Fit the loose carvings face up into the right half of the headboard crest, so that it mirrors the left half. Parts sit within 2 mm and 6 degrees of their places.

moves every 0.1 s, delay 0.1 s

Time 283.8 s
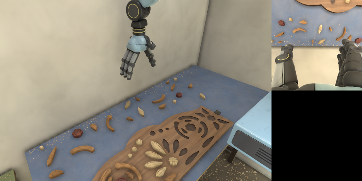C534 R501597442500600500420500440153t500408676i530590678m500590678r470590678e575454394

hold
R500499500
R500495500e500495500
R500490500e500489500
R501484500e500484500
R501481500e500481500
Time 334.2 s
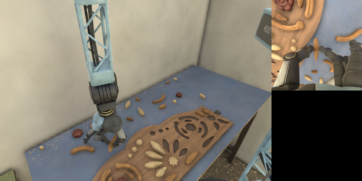C534 R467647365497600502405497531015t500478676i530609669m500517678r470609669e486465352

R542500502499508499500e516499554
R546500504499508499500e517501550
R549500503499508499500e517503545
R554500503500510500500e518505544
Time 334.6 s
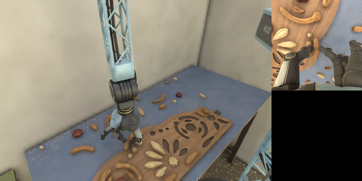C534 R485647366498600502409497541015t500478676i530609669m500517678r470609669e492463376

R560500503500511500500e520508545
R565500504499512500500e526513552
R568500504499512500500e533518559
R569500504499511500500e538522561
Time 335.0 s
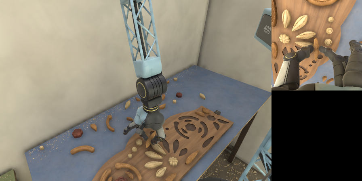C534 R512647369498600502418497557015t500478676i530609669m500517678r470609669e500467396

R569500504500510499500e541525558
R568500504500510500500e544527555
R568500504500510500500e548529552
R568499504499509500500e551529547
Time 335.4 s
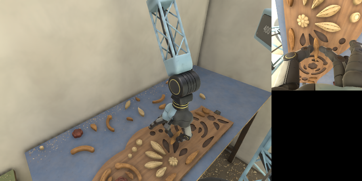C534 R541647372498600502427497568015t500478676i530609669m500517678r470609669e516477421

R568500504500508499500e554528545
R562500504500507499500e553526538
R554501503500506500500e548523531
R539504503500504500500e534520520
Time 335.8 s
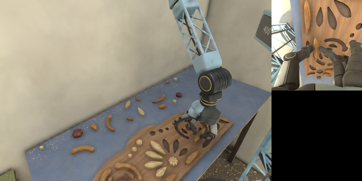C534 R567647375499600502435498576015t500478676i530609669m500517678r470609669e538489441

R524508501
R511507501
R503503500
hold
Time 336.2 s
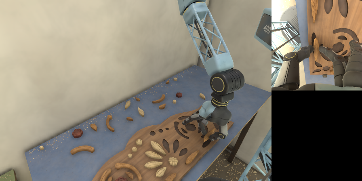C534 R577649376499600502437498578015t500478676i530609669m500517678r470609669e548495447

hold
R498502495500502500500
R497504491500503500500
R498505491
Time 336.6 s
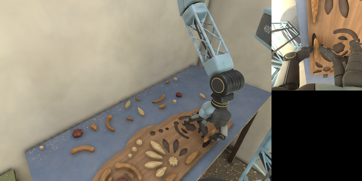C534 R576650374499600502438498579015t500478676i530609669m500517678r470609669e548496447

R498506493500501500500
R499508496
R499509499
R500508501
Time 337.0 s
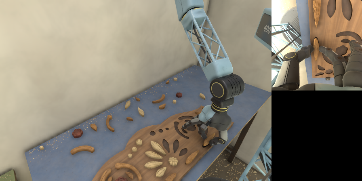C534 R576653372499600502440498580015t500478676i530609669m500517678r470609669e547501446

R500507500
hold
hold
hold
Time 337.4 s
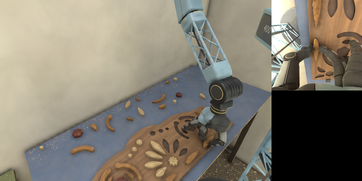C534 R576655372499600502440498580016t500478676i530609669m500516678r470609669e547504446

Rt500503499m500496499
Rt500501500m500499500
Rt500499500m500501500
hold
Rt500499500m500501500
Rt500499500m500501500
Rt500497500m500504500
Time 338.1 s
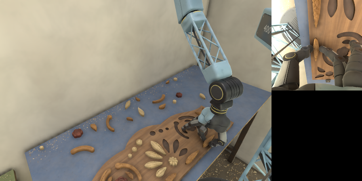C534 R576655372499600502440498580018t500477676i530609669m500517678r470609669e547504446

hold
hold
Rt500500499m500501500
R500498500t500501500
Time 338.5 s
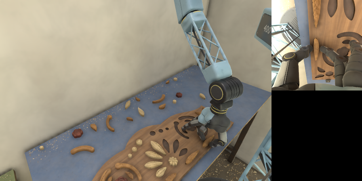C534 R576655372499600502440498580024t500474677i530609669m500521678r470609669e547504446

R499488501
R496478503500499500500t500501500i500506496m500501500r500506496
R482478515501494499500i500510493r500511493
R466484529502487498500i500512491r500512491e463446478
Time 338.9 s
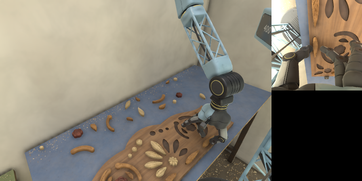C534 R574649373499600502439498579023t500475676i530612667m500521678r470611667e546498445

R454492539502481497500i500510493r500509492e452442467
R451497543503478496500i500507495r500506495e448450458
R451500543504475497500e446460452
R450500542504473497500i500501499r500502498e451469450
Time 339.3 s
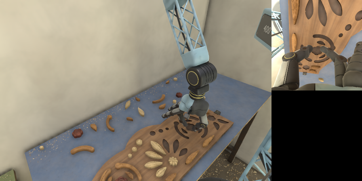C534 R555646389502600506419498559024t500475676i530624658m500522678r470623658e529477433

R450500543505471497500i500501499
R450500543506469498500r500501499
R451500542507468499500i500503497
R452500542507468499500
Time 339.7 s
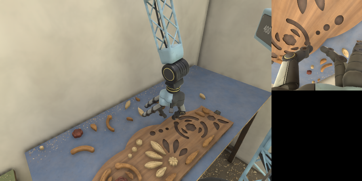C534 R534646405500599513402498519024t500475676i530623659m500522678r470625657e511466412

R452500543507467500500
R452500543507467501500i500503497
R452500543507468502500
R452500542506469502500e501503503
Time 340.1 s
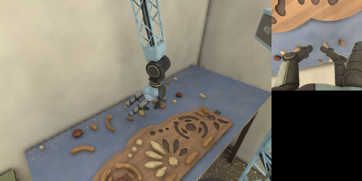C534 R513646423492598520404498472024t500475676i530622659m500522678r470625657e504465401

R452500542505470503500
R453500543505472504500
R453501543504474504500
R453502541503477504500
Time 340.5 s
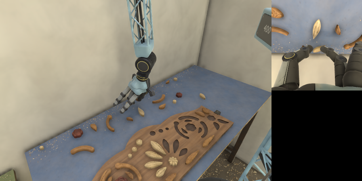C534 R492646440479595521425498434024t500475676i530622659m500522678r470625657e506466405

R460506537502482503500
R469512529502486503500
R483517516501491503500
R494518504500496502500
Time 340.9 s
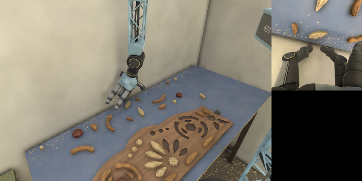C534 R476650453471594518444498417024t500475676i530622659m500522678r470625657e513472416

R500512499500499501500
R501505499
hold
hold
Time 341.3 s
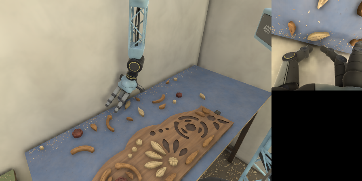C534 R475654454470594517446498416024t500475676i530622659m500522678r470625657e514477419

hold
hold
R499502500t500504500i500503498m500496500
R498504501t500506500m500495500
R499506501t500501500m500499500
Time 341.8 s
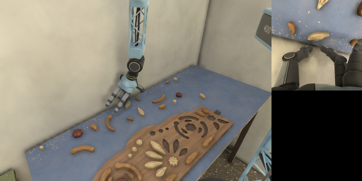C534 R475654454470594517445498416023t500476676i530623659m500521678r470625657e514478419

R500507500t500504498i500498502m500495498r500496503
R500510500t500502500i500501499m500498500r500500501
R500512500t500503499i500499501m500496499r500499501
R500511500t500503499i500497503m500497499r500496504
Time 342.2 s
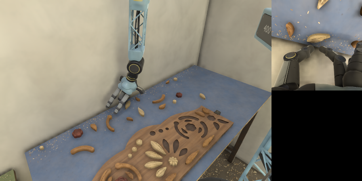C534 R475657454470594517445498416013t500480675i530624658m500516677r470623659e514481419

R500507500t500503499i500496503m500496499r500493506
Rt500500501i500503497m500500501r500501499
R500501499t500501500i500502498m500498500r500501499
Rt500499501i500505495m500503501r500506495
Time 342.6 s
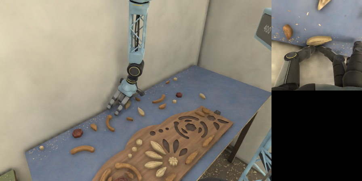C534 R475660454470594517445498416008t500482675i530620661m500513677r470619662e513484419

hold
Ri500502498
R503500498t500498501
R506499496
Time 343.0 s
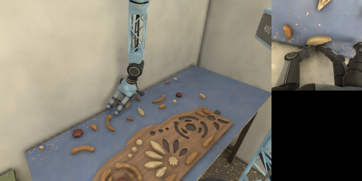C534 R475660454470594517445498416010t500482675i530624657m500516678r470625657e513484419

R509499494t500498501
R510499492
R511499492t500500501
R511499492t500501500
